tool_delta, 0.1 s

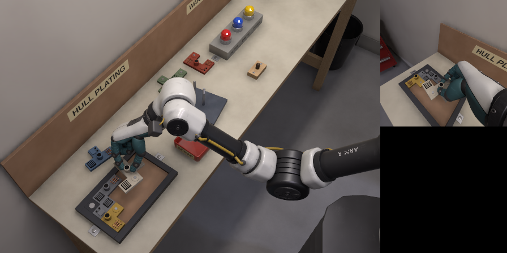R -154 852 473, -10 90 -43, -97 0 24, 4, tips 15 33 124, 16 59 126, 7 45 63, -10 43 56, -22 41 51. Base. Camera 945, 0 82 57, 100 0 0

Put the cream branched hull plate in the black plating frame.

R529500544507500485496t502510498i501490497m500499500r500499500l500501500 B500500500
